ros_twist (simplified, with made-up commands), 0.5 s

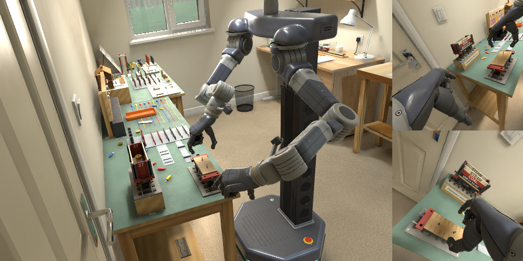R 432 176 139, 0 6 -100, 100 0 0, 44, tips 15 6 120, 15 87 121, 6 43 74, -9 41 65, -21 39 59. L 435 472 142, 4 -39 -92, -84 49 -25, 72, tips 15 12 123, 15 -106 123, 6 -43 75, -10 -40 66, -21 -39 60. Base. Camera 704 1171 719, -22 -87 -43, -95 30 -11

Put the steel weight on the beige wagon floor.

right_twist: {linear: {x: 0.000, y: 0.000, z: 0.023}, angular: {x: 0.00, y: 0.00, z: 0.00}}
right_gripper: {position: 0.044}
right_thumb: {thumb_x: 0.000, thumb_y: 0.000, thumb_z: 0.000}
right_index: {index_x: 0.000, index_y: 0.000, index_z: 0.000}
right_middle: {middle_x: 0.000, middle_y: 0.000, middle_z: 0.000}
right_ring: {ring_x: 0.000, ring_y: 0.000, ring_z: 0.000}
right_little: {little_x: 0.000, little_y: 0.000, little_z: 0.000}
left_twist: {linear: {x: 0.000, y: 0.000, z: 0.000}, angular: {x: 0.00, y: 0.00, z: 0.00}}
left_gripper: {position: 0.072}
left_thumb: {thumb_x: 0.000, thumb_y: 0.000, thumb_z: 0.000}
left_index: {index_x: 0.000, index_y: 0.000, index_z: 0.000}
left_middle: {middle_x: 0.000, middle_y: 0.000, middle_z: 0.000}
left_ring: {ring_x: 0.000, ring_y: 0.000, ring_z: 0.000}
left_little: {little_x: 0.000, little_y: 0.000, little_z: 0.000}
cmd_vel: {linear: {x: 0.000, y: 0.000}, angular: {z: 0.000}}
